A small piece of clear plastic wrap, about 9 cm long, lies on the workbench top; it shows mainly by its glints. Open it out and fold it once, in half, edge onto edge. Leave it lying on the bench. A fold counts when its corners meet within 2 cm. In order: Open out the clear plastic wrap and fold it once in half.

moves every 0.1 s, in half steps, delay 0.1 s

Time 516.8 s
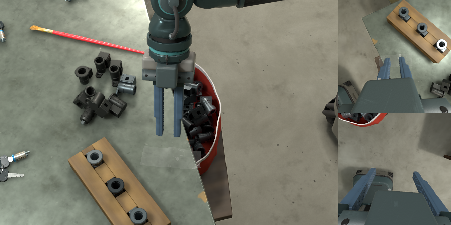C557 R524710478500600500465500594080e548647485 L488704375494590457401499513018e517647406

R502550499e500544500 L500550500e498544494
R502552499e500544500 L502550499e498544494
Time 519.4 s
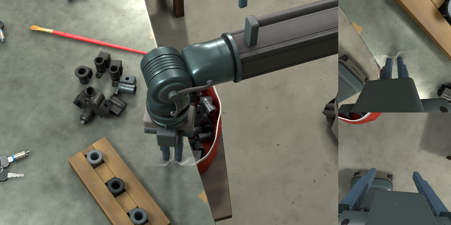C557 R524725478500600500465500594080e548662485 L488724375499600500401499513006e513662381

L496504499500500500497
hold
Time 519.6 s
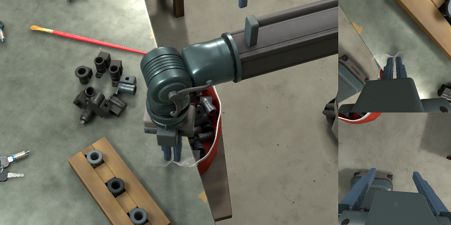C557 R524725478499600500465500594080e548662485 L488724375499600500401499513002e513662381

hold
hold
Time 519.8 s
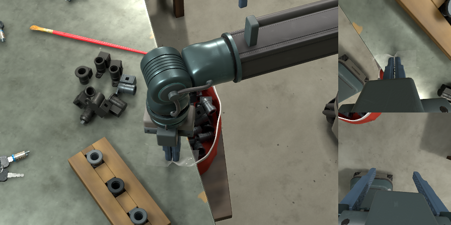C557 R524725478499600500465500594080e548662485 L488724375499600500401499513001e513662381

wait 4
L496504499496500516500
L498500501494498529500
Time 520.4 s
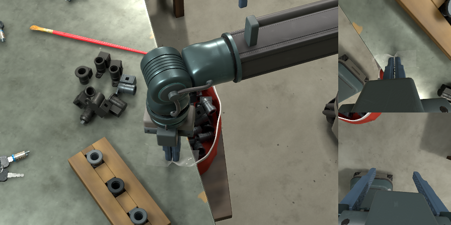C557 R524725478500600500465500594080e548662485 L488724375498600500401498513001e513662381

L509496502494490531500
L523492506498484528500
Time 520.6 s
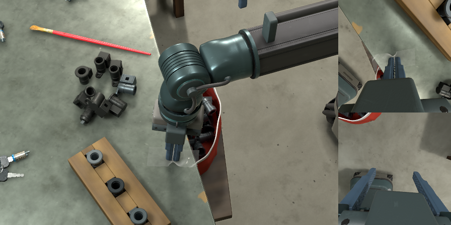C557 R524725478500600500465500594080e548663485 L488724375485599497402486512001e520663383

L545490512500478521500
L561490516502476514500
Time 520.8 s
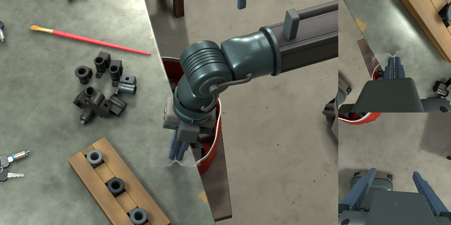C557 R524726478500600500465500594080e548663485 L491724375476597495403476505001e528663385

L565490515505476509500
L569492515507474504500
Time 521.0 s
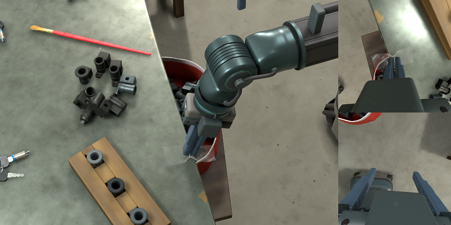C557 R524726477500600500465500594080e548663485 L498723377472596494404472496001e538663388

L567494516506476500500
L558496512506482498500
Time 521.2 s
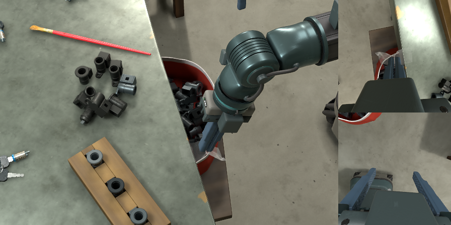C557 R524726477500600500465500594080e548663485 L505723379472596494405471485001e546663390

L535496506504490499500
L513496500500496500500
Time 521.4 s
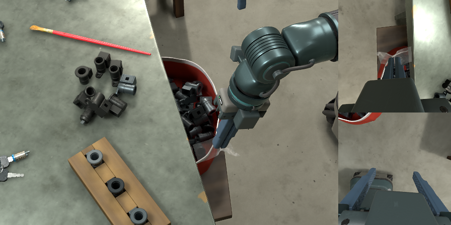C557 R524725478500600500465500594080e548663485 L511723380472596494406472479001e552663391

hold
hold
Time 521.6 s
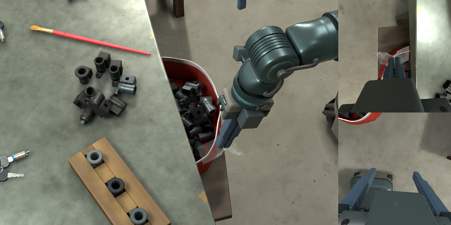C557 R524725477500600500465500594080e548663485 L511723380472596494407472478001e553663392

L501496502
hold
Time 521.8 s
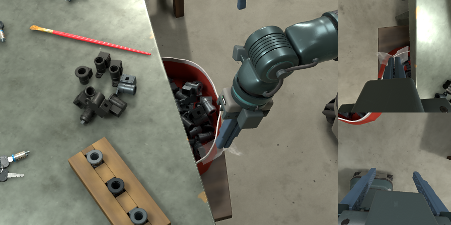C557 R524725477500600500465500594080e548663485 L511723380472596494407472478001e553663392

hold
L502496501
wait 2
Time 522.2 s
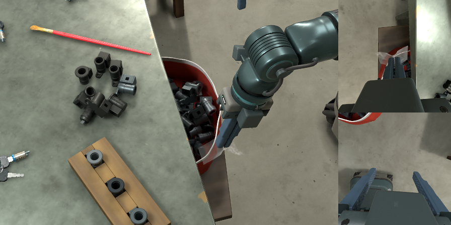C557 R524725477500600500465500594080e548663485 L511723380472596494407472478001e553663392

hold
L496502499505500488500
L489508499507500473500
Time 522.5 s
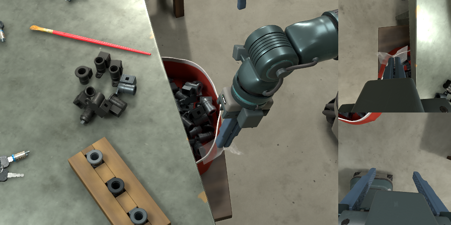C557 R524725477500600500465500594080e548663485 L511723380472596494407472479001e553663392

L486508496506500469500
L487504498505500474500
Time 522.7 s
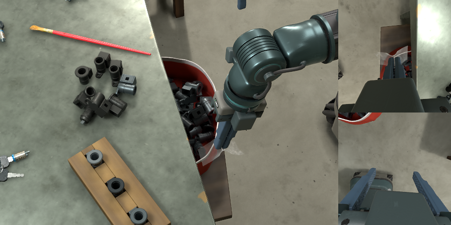C557 R524725477500600500465500594080e548663485 L510724380482598496404482478001e546663390

L484496496502500493500
L480492495497500518500
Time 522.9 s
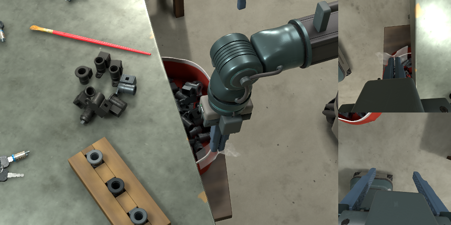C557 R524725477500600500465500594080e548663485 L508725380492600498403492478001e538663388

L480486495494500529500
L476482497494500529500
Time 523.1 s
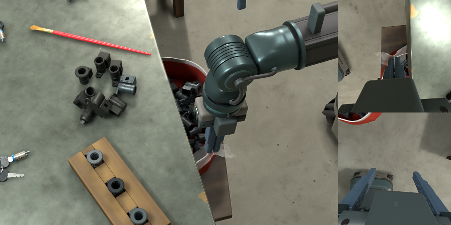C557 R524726477500600500465500594080e548663485 L506725379487599497403486478001e539663388

L467486493495500518500
L460492491498500507500
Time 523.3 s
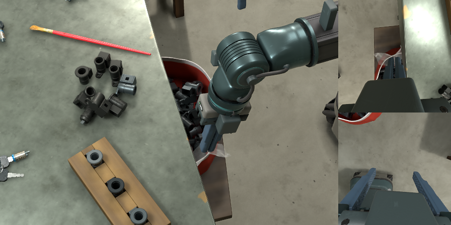C557 R524725478500600500465500594080e548663485 L503724379476597495406475478001e543663389

L455496490
L458496491
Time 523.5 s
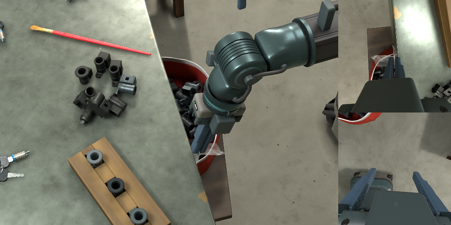C557 R524725478500600500465500594080e548663485 L499723378473596494406473479001e540663389

L462494492
L464494492
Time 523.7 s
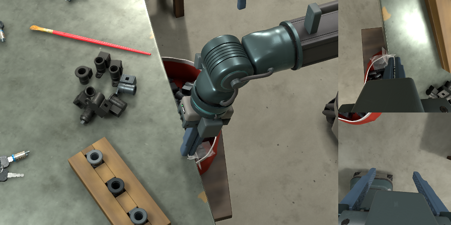C557 R524725477500600500465500594080e548663485 L494723376473596494406473479001e535663388

L469494492
L473496493
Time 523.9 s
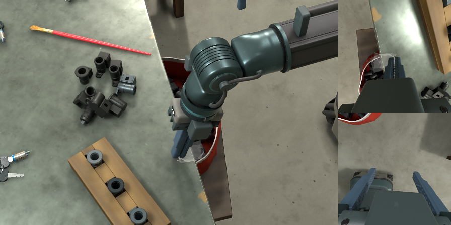C557 R524725477500600500465500594080e548663485 L490723375473596494406472479001e531663387

L478494496
L482494497
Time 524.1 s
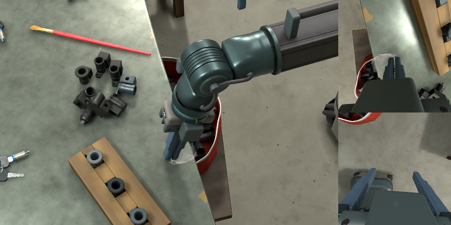C557 R524725477500600500465500594080e548663485 L486723375473596494406473479001e528663386

L489494497
L493494498501500502513
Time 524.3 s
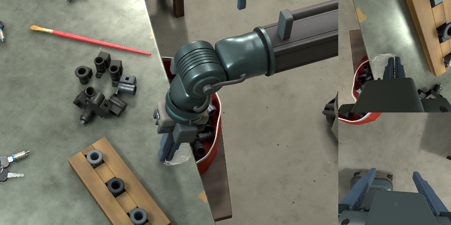C557 R524725477500600500465500594080e548663485 L484723374473596494406472479001e526663385

hold
L502494499499500502500
